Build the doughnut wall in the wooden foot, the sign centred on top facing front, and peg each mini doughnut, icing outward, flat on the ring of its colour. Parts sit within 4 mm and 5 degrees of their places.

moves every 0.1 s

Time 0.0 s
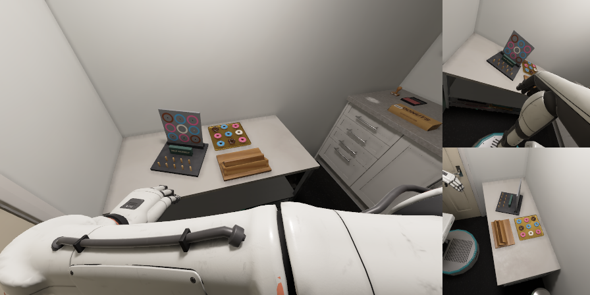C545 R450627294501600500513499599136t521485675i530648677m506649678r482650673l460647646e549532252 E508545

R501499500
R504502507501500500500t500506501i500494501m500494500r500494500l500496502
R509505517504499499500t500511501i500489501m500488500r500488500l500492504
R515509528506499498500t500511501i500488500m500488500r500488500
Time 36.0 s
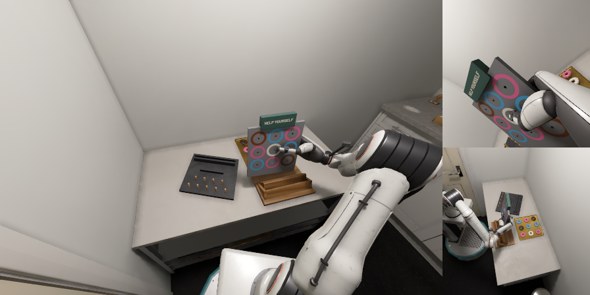C545 R572633383401503489489507599005t521550676i530578679m506576677r482573672l461574656e588562302 E508545

R549494481496493501500
R548496483496493501500
R541505496493494500500
R530516511490496499500
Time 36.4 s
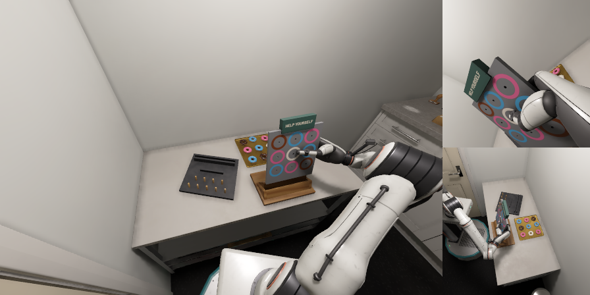C545 R591634379402502481481516597005t521550676i530578679m506576677r482573672l461574655e597570301 E508545

R514522521489497498500
R500521523491499498500
R494518517493500499500
R495515510495501499500
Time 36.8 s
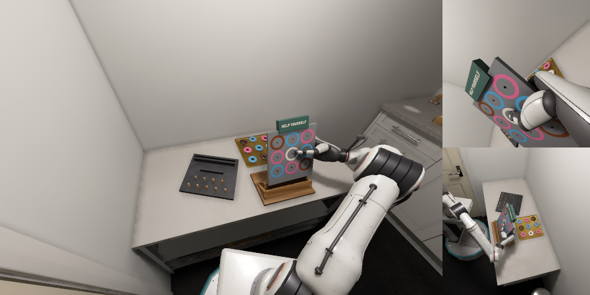C545 R593643387402501478480528594005t521550676i530578679m506576677r482573673l461574655e600580307 E508545

R497511505497501499500
R498507502t506536485i498474489m500494498
R499504500499500500500
hold
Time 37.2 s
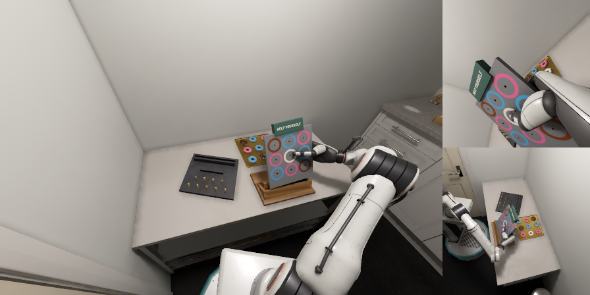C545 R592647388402502479480531593005t520551676i524579679m505576678r482571672l461574655e601583308 E508545

hold
Ri504472488
hold
hold
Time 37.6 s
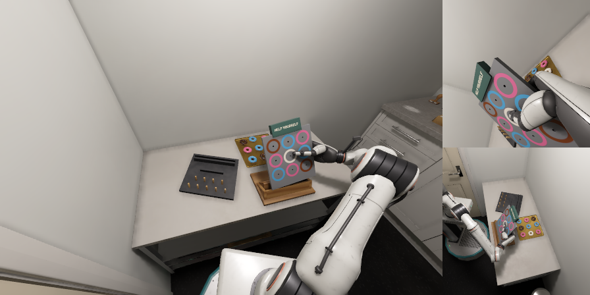C545 R592647388402502479480531593005t520551676i523579679m505576678r482570671l461574655e601582308 E508545

hold
Ri505471487r500499500
R498498499
hold
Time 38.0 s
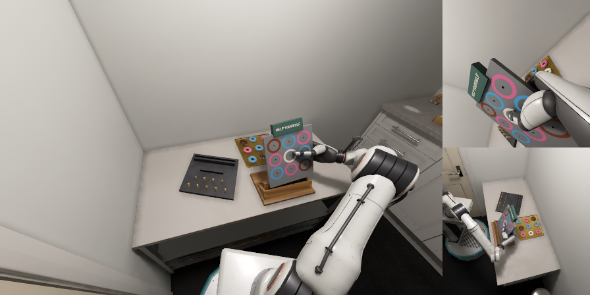C545 R592646388402502479480531593005t521551676i528578679m505576678r482573673l461574655e601582308 E508545

Ri501474489r501496498
hold
Rt502535485i496476489
Ri490480491
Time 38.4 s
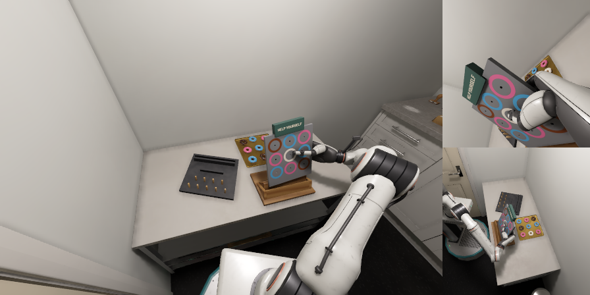C545 R592646388402502479480531593005t522550676i532578679m505576678r482573673l461574655e601582308 E508545

Rt500536485i492478490
Rt504535486i497474489
hold
hold
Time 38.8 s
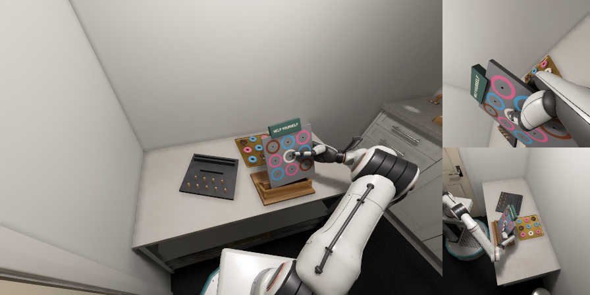C545 R592646388402502479480530593005t519551676i523579679m505576678r482572672l461574655e601582308 E508545

Ri505472488m501493497
R499498499500500501500
R500499498499501504500
R500499498499501507500
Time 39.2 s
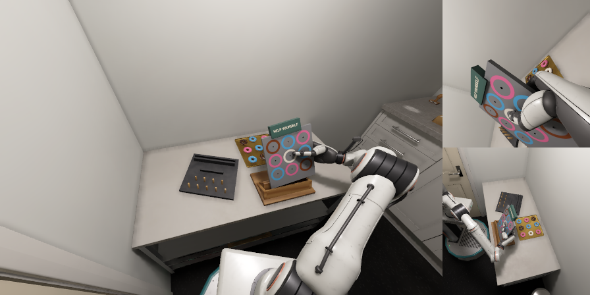C545 R592646388402498480480530593005t520550676i524578679m505576678r482572672l461574655e601583308 E508545

R500500498499502508500
R499499498499502507500
R498499497499501506500r500498499
R498498498500500505500
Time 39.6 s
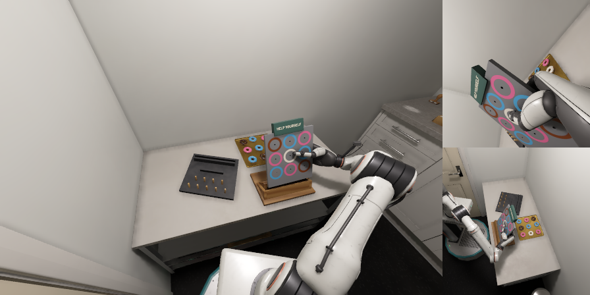C545 R592646387402489482479529593005t520551676i524578679m505576678r482572672l461574655e602585309 E508545

R499499499500500504500
R499499499
R499499499500501501500
hold
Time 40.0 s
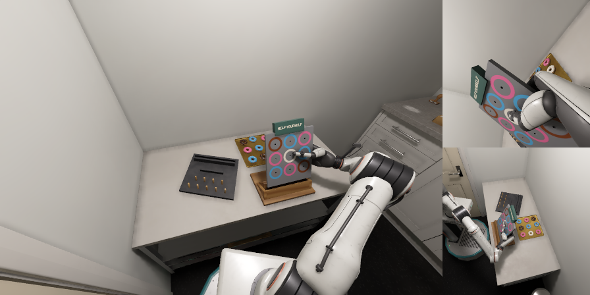C545 R592646388403486483479529594005t520551676i524578679m505576678r482572672l461574655e603587309 E508545

hold
hold
Ri504471487
hold
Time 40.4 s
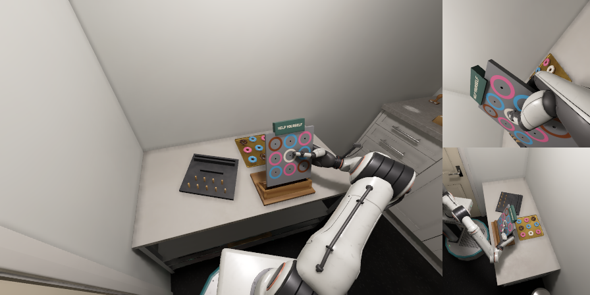C545 R592646388402486483479529594005t520550676i526578679m506576678r482572672l461574655e603586309 E508545

hold
R498499499500499501500i502473488
R497500499501499501500
R496501500502499501500
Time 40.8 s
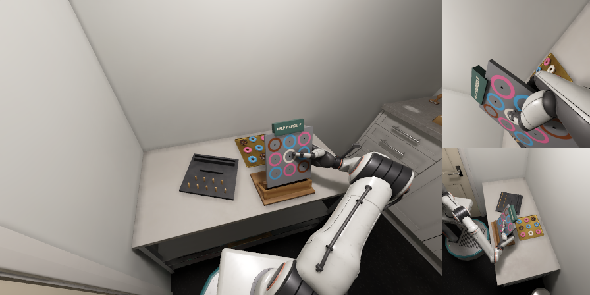C545 R592647387403486482478528594005t519550676i523578678m506576678r482572672l461574655e603587310 E508545

R496501500i505470487r500499500
R495503500500499499500
R494505501499498497500i503472488
R494506500499498497500i501473488r501497499
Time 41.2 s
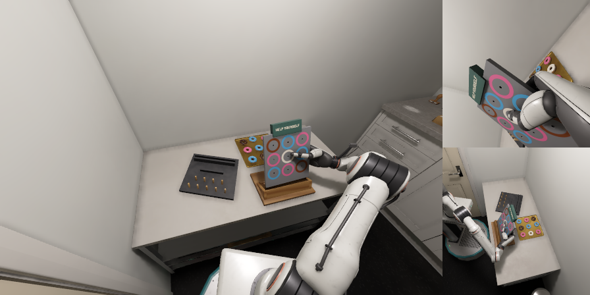C545 R590649388403488479477529593005t525550676i534578679m506575678r482572672l461574655e602588311 E508545

R495505499500499497500t501535485i498477490
R495504498500500499500i491485494m500497498r501496498
R494503498500500500500
R494501497t499535485i496477490m500495497
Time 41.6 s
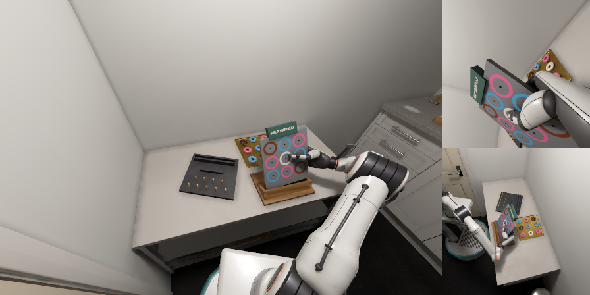C545 R588652387403490479477530592005t523551676i530580679m505576677r482571672l461574655e602588311 E508545

R494499497i498474489
R498500497500501501500
R503502498499502503500i496477490m501495498
R507504498499502504500i493480491
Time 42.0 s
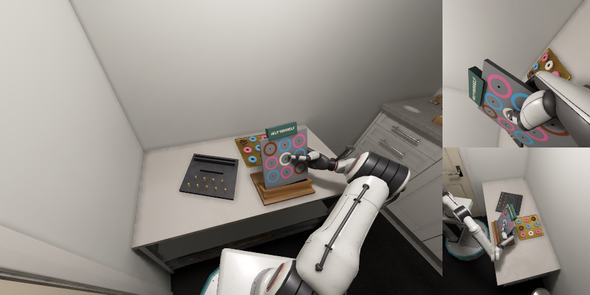C545 R588653387403488481478531592005t524550676i533579679m505575677r482571672l461574655e602587311 E508545

R508506497499502504500
R507507496499502504500i496476490
R505508495t500534486i497474489
R504511494499500501500
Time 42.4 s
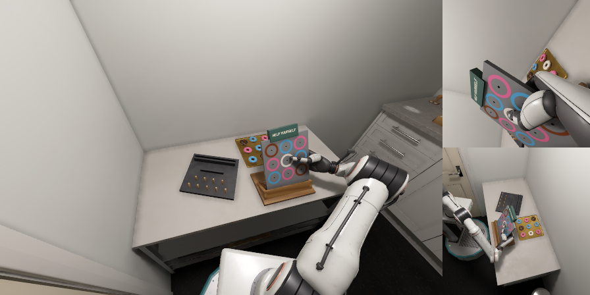C545 R591655386403484482478530593005t523551676i527579679m506576678r482571672l461574656e604591311 E508545

R504513494
R504512494498500500500t503535485i502475490m501490495
R504509495
hold
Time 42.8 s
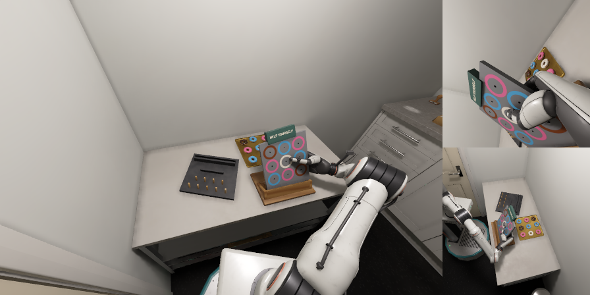C545 R591657385403485482478532592005t529552676i533580680m506576678r482571672l461574656e605592311 E508545

hold
hold
R503498500
R502492503
R502487504500501502500
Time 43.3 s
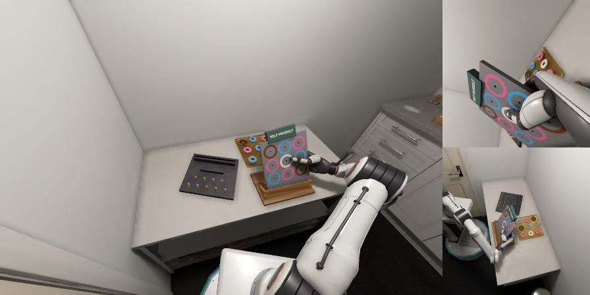C545 R591657386403485482478532592004t528551676i533579679m506575677r482571672l461574655e604592311 E508545

R500483504501501503500
R500486501501502504500
R501489497501502505500
R503492494501502505500
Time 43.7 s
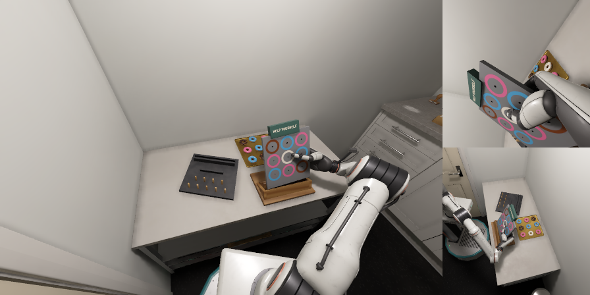C545 R592651387403481484478529593004t528551676i533579679m506575677r482571672l461574655e604591310 E508545

R503493494502502505500
R503494494502502505500
R503495494501502505500t496535485i495474489m500493496
R502495495501501504500
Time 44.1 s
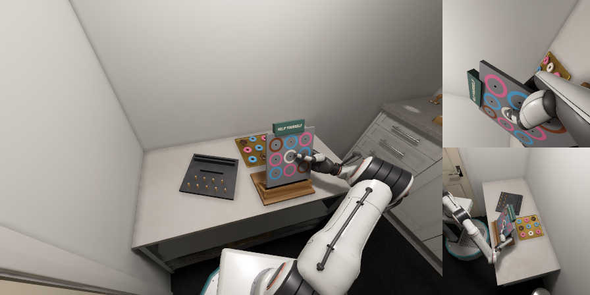C545 R593649385404475486480526594004t528551676i533579679m506575677r482571672l461574655e605590309 E508545

R501495497501500503500
R500497498501500502500
hold
hold
